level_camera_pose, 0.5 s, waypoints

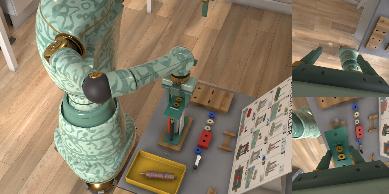R 96 1087 924, -1 100 -1, 92 0 -38, 58. L 248 1011 1390, 0 100 0, -37 0 -93, 110. Base. Camera 1280, -1 75 66, 100 2 0
R524772481499600499592500462058 L562753598500600500463500407110 B500500500

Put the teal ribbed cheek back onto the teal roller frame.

R524773481499600498593500462048
